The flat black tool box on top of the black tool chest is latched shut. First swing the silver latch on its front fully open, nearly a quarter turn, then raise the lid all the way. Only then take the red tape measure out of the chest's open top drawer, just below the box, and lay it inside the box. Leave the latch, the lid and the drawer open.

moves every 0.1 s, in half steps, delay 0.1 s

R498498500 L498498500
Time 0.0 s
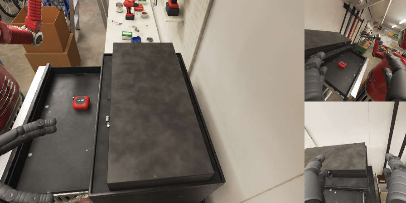C550 R453596284592529527524515404126t518426647i518574647m482574647r482426647e375645226 L385593459544510411419461456126t518574647i518426647m482426647r482574647e329661496

R500500504498500504500t500504500i500496500m500496500r500504500
R501504512496502508500t500507500i500493500m500493500r500507500
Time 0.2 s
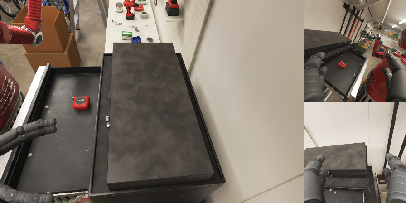C550 R453596284592529527524515404126t518426647i518573647m482573647r482427647e375645226 L385593459544510411419461456126t518574647i518426647m482426647r482574647e329661496

R501510522495504516500t500510500i500491500m500491500r500509500 L500498500
R502516532493504524500t500510500i500490500m500490500r500510500
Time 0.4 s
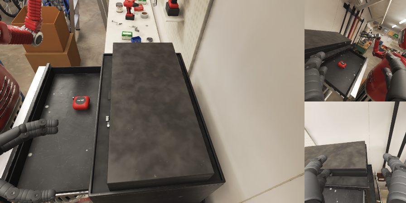C550 R453597285591533526522514404120t518432647i518568647m482568647r482432647e375642225 L385593459544510411419461456126t518574647i518426647m482426647r482574647e329661496

R502518532491506526500t500506500i500501500m500501500r500499500e507400476
R501516526493506522500t500505502i500488502m500488502r500512502e522432493
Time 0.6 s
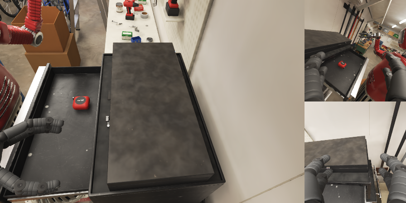C550 R453599289588542523519513403107t518439647i518562647m482562647r482438647e375633222 L385593459544510411419461456126t518574647i518426647m482426647r482574647e329661496

R501516524495506518500t500495500i500499500m500499500r500501500e545470514
R503516526495506518500t500497499i500498499m500498499r500502499
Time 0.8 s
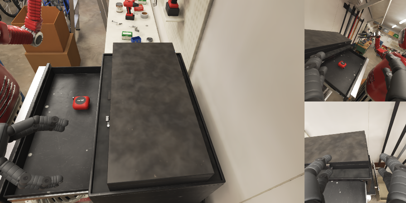C550 R453601291585549520516512402102t518441648i518559648m482559648r482441648e377625221 L385593459544510411420461456126t518574647i518426647m482426647r482574647e329661496

R504522538493508522500t500502498i500500498m500500498r500500498
R505532554489512529500t500505499i500499499m500499499r500501499e605482561
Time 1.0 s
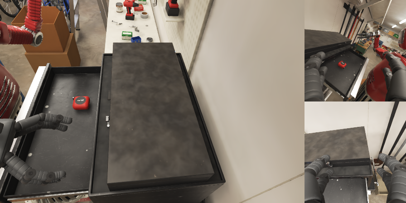C550 R453604294582555517512512401106t518437647i518559647m482559647r482441647e383624224 L385593459544510411420461456126t518574647i518426647m482426647r482574647e329661496

R505542568487516529500t500515501i500481501m500481501r500519501e606472571
R504548578485520527500t500501500i500501500m500501500r500499500e600460577
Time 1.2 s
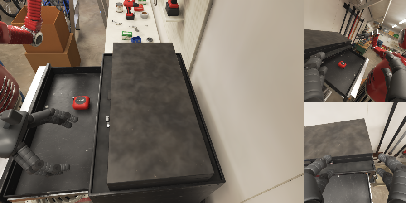C550 R454608300576564511507508401100t518442646i518557647m482557647r482443647e394622230 L385593459544510411420461455126t518574647i518426647m482426647r482574647e329661496

R502552578487522519500i500504500m500504500r500496500e584460572
R502550574486520509500e568458569
